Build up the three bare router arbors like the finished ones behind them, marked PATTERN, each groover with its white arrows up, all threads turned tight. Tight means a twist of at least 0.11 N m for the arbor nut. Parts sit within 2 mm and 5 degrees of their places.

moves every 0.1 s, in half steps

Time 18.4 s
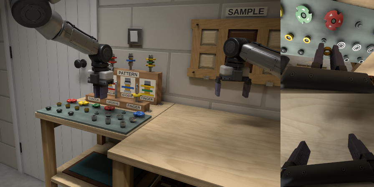C514 R592556467500600500600500493094e630524396 L465563483500600500588500453019e426483420

L574436551
L583450556
L587464560
L589474560
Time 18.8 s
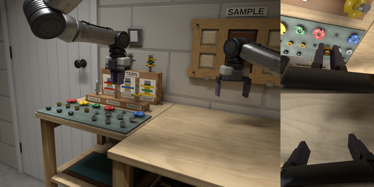C514 R592556467500600500600500493094e630524396 L482552495500600500588500453019e434492431

L585486556
L574494551
L558498539
L539500528
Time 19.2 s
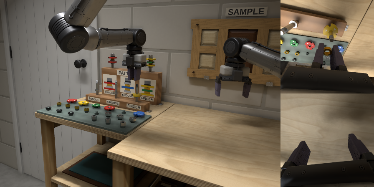C514 R592556467500600500600500493094e630524396 L498550506500600500588500453019e447502443

L521500513
L506500504
hold
hold
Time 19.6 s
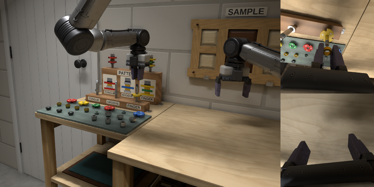C514 R592556467500600500600500493094e630524396 L501550508500600500588500453019e449503445

L498514500
L498526500
L500530500
L500528500
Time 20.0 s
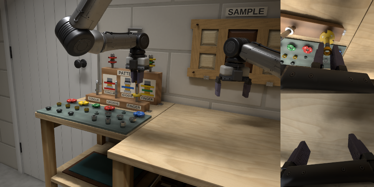C514 R592556467500600500600500493094e630524396 L500554508500600500588500453019e450504444

L500534500
L500542498
L500544500
L500542500
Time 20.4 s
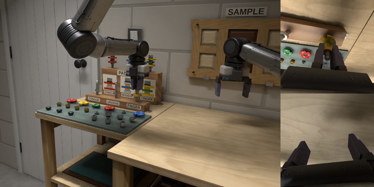C514 R592556467500600500600500493094e630524396 L501563508500600500588500453019e452506443

L500530500
L500516500500500500512
hold
hold
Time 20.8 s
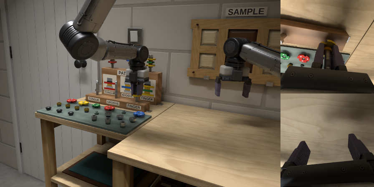C514 R592556467500600500600500493094e630524396 L500567508500600500588500453019e453507443

hold
hold
hold
hold
hold
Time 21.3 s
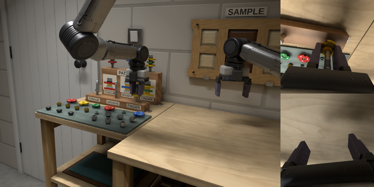C514 R592556467500600500600500493094e630524396 L500567508500600500588500453031e453507443

L493486488
L485472473
L470468453
L457474444500498500521
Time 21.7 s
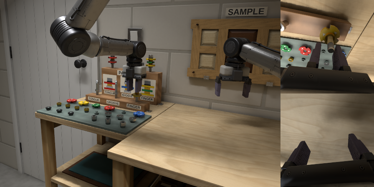C514 R592556467500600500600500493094e630524396 L497562502500600500588500453031e448504438

L436492459
L419512486
L412524504
L410528510
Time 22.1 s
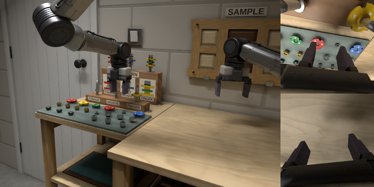C514 R592556467500600500600500493094e630524396 L481563498500600500589500454052e437496432

L413532514
L415534516
L423536514
L432536511
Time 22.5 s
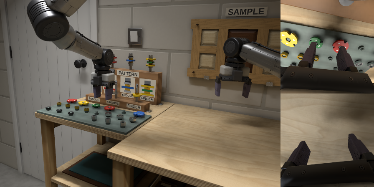C514 R592556467500600500600500493094e630524396 L463571500500600500589500454052e434492431

L448530508
L464522506
L482512503
hold
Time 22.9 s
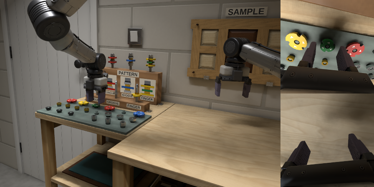C514 R592556467500600500600500493094e630524396 L454576502500600500589500454052e434492432

hold
L502518500
L500534500500502500492
L502528498
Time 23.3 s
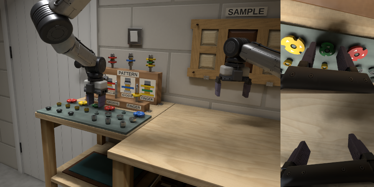C514 R592556467500600500600500493094e630524396 L454580502500600500588500453052e436494433

L500512500500500500500
hold
L500502500
L500500498500500500487
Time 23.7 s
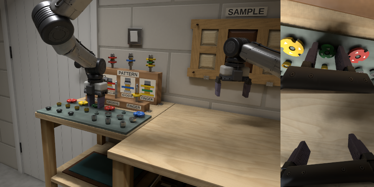C514 R592556467500600500600500493094e630524396 L454581502500600500588500453039e437495433

L500500500
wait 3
L500500500500500500490
hold
hold
L500480500
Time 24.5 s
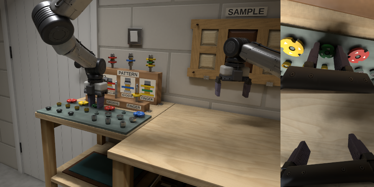C514 R592556467500600500600500493094e630524396 L454581502500600500588500453037e437495433

L502458500
L510434502
L524418503
L542410506
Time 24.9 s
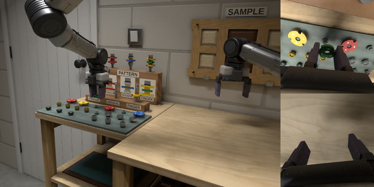C514 R592556467500600500600500493094e630524396 L456571502500600500588500453037e431489432

L558412507
L577424511
L589438514
L601454513
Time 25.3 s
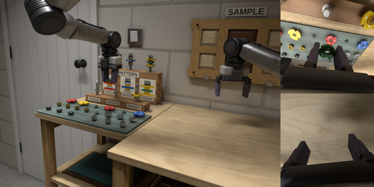C514 R592556467500600500600500493094e630524396 L470553504500600500588500453037e432488435

L605466513e552550536
L599480514
L591490512
L569496511
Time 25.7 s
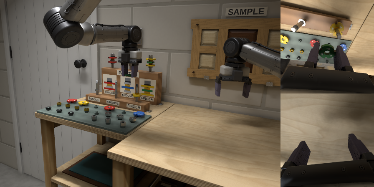C514 R592556467500600500600500493094e630524396 L494546507500600500588500453037e443498443

L548500508
L522500503
hold
L500500500
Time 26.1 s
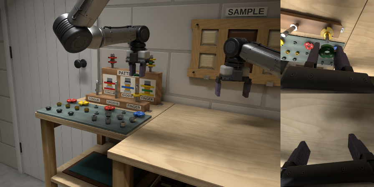C514 R592556467500600500600500493094e630524396 L501546508500600500588500453037e447501446

hold
hold
hold
L500530500
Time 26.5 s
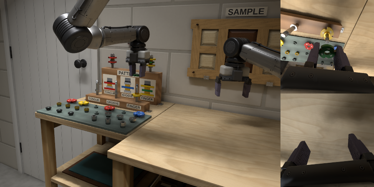C514 R592556467500600500600500493094e630524396 L501546508500600500588500453037e447501446

L500556500
L500552498
L500534500
L498530500
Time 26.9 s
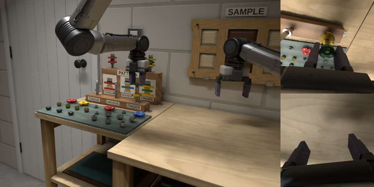C514 R592556467500600500600500493094e630524396 L501557508500600500588500453037e450504445

L500534500
L500534500
L500534500
L500524500
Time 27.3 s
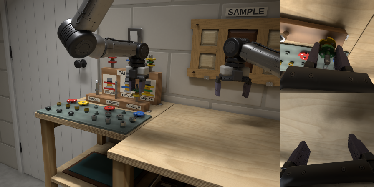C514 R592556467500600500600500493094e630524396 L501564508500600500588500453037e452505444

L500514500500500500512
hold
hold
hold
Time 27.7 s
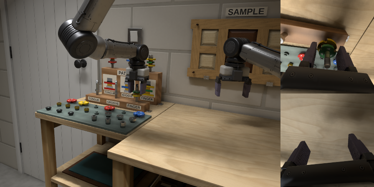C514 R592556467500600500600500493094e630524396 L501565508500600500588500453049e452506444

hold
hold
L493484486
L483470469
L462470448
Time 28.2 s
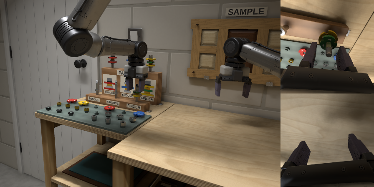C514 R592556467500600500600500493094e630524396 L498561504500600500588500453049e449504441

L445478436500500500483
L425496443
L408514462
L401526474
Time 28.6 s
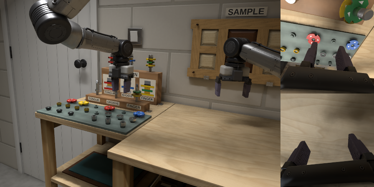C514 R592556467500600500600500493094e630524396 L481562493500600500588500453042e436494430

L401530478
L401534478
L403536480
L409538482
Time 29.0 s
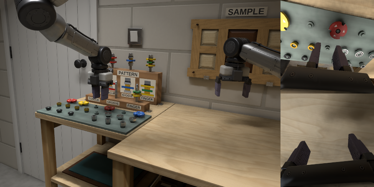C514 R592556467500600500600500493094e630524396 L459569488500600500588500453032e427484425

L419538486
L437532487
L459524490
L480514495
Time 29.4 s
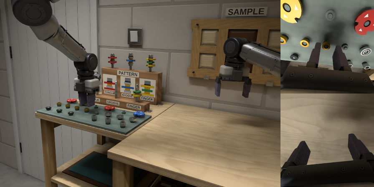C514 R592556467500600500600500493094e630524396 L447575486500600500588500453032e426482423

hold
hold
hold
hold
L500516500
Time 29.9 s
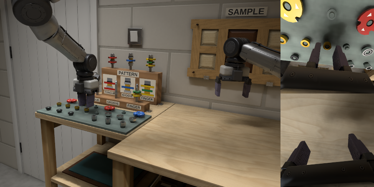C514 R592556467500600500600500493094e630524396 L447576486500600500588500453032e426482423

L500532500500500500494
L502528500
L500512500
hold
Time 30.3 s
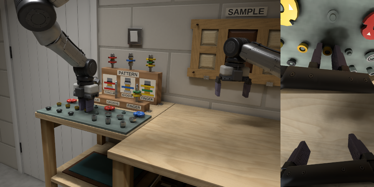C514 R592556467500600500600500493094e630524396 L447581486500600500588500453026e428485423

hold
L502500500500500500486
hold
hold
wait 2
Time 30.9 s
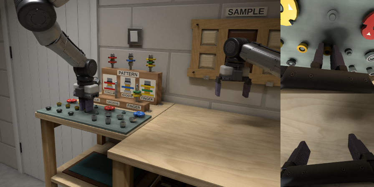C514 R592556467500600500600500493094e630524396 L447581486500600500588500453020e428485423

L500500500500500500490
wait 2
L500484502
L504462502
L512440507
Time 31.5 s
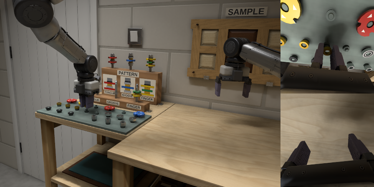C514 R592556467500600500600500493094e630524396 L448575486500600500588500453020e426483423

L527426513
L547422518
L563428525
L576440533
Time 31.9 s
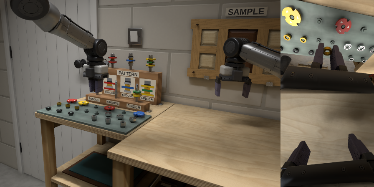C514 R592556467500600500600500493094e630524396 L457561490500600500588500453020e423477425

L584450534
L590462536
L592472538
L594480540
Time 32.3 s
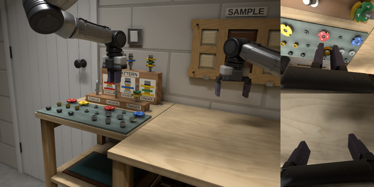C514 R592556467500600500600500493094e630524396 L476552498500600500588500453020e430487433

L594484540
L588490538
L580496532
L559500525
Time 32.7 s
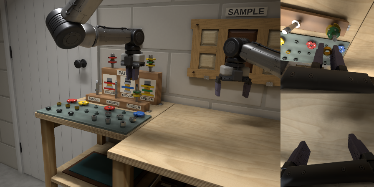C514 R592556467500600500600500493094e630524396 L495549506500600500588500453020e443498443

L541502516
L520502509
hold
hold
hold
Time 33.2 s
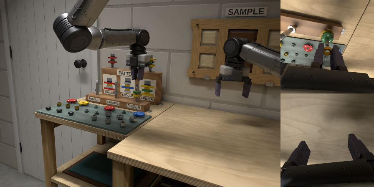C514 R592556467500600500600500493094e630524396 L501550508500600500588500453020e447501447

hold
L500512498
L498526498
L500530498
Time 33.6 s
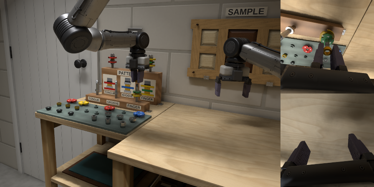C514 R592556467500600500600500493094e630524396 L500553508500600500588500453020e448502446

L500526500
L500526500
L500528500
L500528500
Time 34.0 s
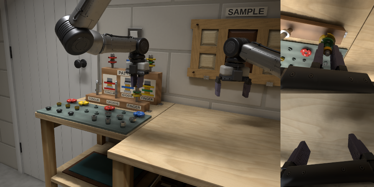C514 R592556467500600500600500493094e630524396 L500558508500600500588500453020e449503445

L500528500
L500520498
L500512500500500500511
hold
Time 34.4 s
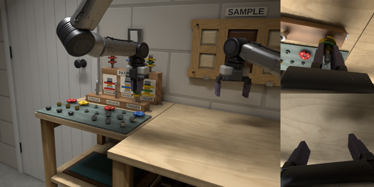C514 R592556467500600500600500493094e630524396 L500563508500600500588500453020e450504445

hold
hold
hold
hold
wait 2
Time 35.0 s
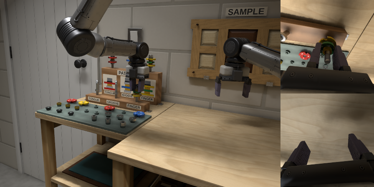C514 R592556467500600500600500493094e630524396 L501563508500600500588500453031e450504445

L493486486
L483470471
L462470454
L446480446500500500530
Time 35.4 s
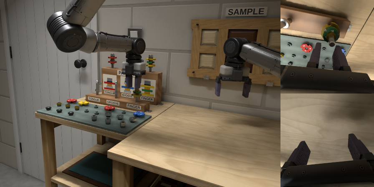C514 R592556467500600500600500493094e630524396 L495558501500600500588500453031e444501440

L424496467
L410514498
L403524518
L403528522
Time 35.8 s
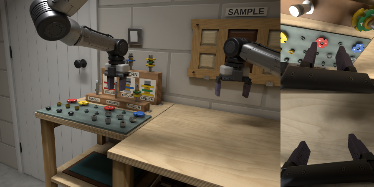C514 R592556467500600500600500493094e630524396 L475561500500600500588500453052e434492434

L405530524
L405532526
L405534528
L407534526
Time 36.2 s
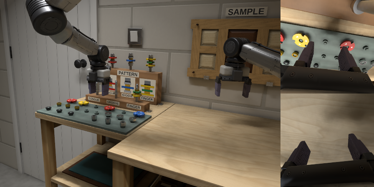C514 R592556467500600500600500493094e630524396 L455568506500600500588500453061e431488435

L415534524
L423534522
L441528517
L460520510
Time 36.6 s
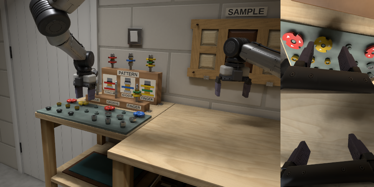C514 R592556467500600500600500493094e630524396 L439575510500600500588500453061e433489439

L480512505
hold
hold
hold
L500518500
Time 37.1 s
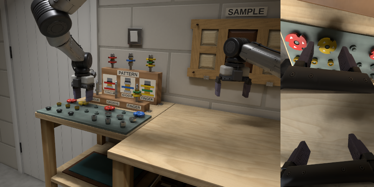C514 R592556467500600500600500493094e630524396 L438576510500600500588500453061e433489439

L500534500500500500492
L502528500
L500512500
hold
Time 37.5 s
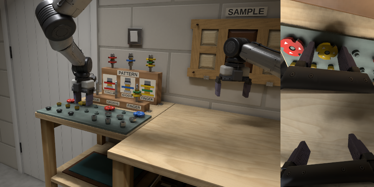C514 R592556467500600500600500493094e630524396 L438581510500600500588500453058e436492441

hold
L500500498500500500487
hold
hold
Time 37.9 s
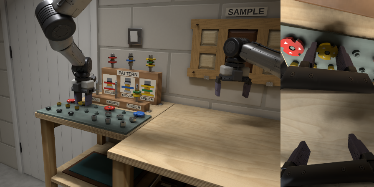C514 R592556467500600500600500493094e630524396 L438581510500600500588500453048e436492440

hold
hold
L500500500500500500490
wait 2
L502484500
L504464500
L510440502
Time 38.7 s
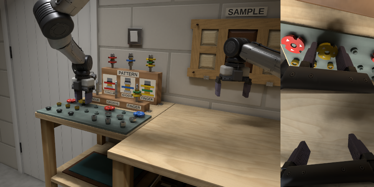C514 R592556467500600500600500493094e630524396 L438578510500600500588500453048e434490439

L522424501
L536416498
L552418498
L568428499
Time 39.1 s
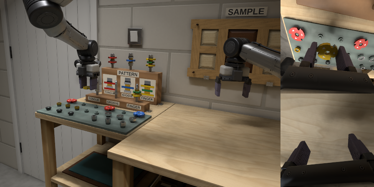C514 R592556467500600500600500493094e630524396 L446560510500600500588500453048e427482437

L578438498
L586448496
L590458496
L596468498
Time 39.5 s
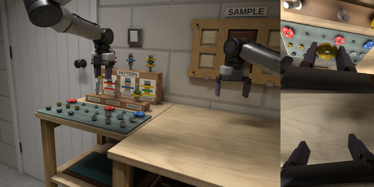C514 R592556467500600500600500493094e630524396 L464549509500600500588500453048e428482439

L600474497
L598480498
L598486496
L592492496
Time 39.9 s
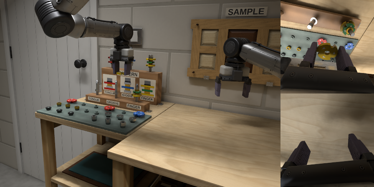C514 R592556467500600500600500493094e630524396 L485544508500600500588500453048e436491444

L584496498
L564500499
L542500498
L520500499
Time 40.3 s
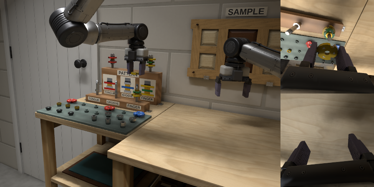C514 R592556467500600500600500493094e630524396 L500544508500600500588500453048e444498448

L506500500
L500500500
hold
L500506500
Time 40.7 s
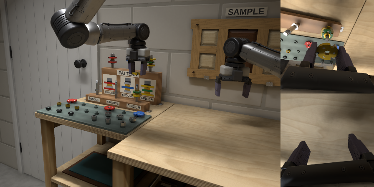C514 R592556467500600500600500493094e630524396 L501544508500600500588500453048e444498449

L500538500
L500568500
L502560500
L500538500
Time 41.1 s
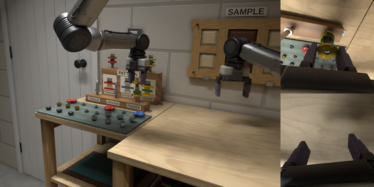C514 R592556467500600500600500493094e630524396 L501555508500600500588500453048e447501447

L500532500
L500534500
L500524500
L500512500500500500510
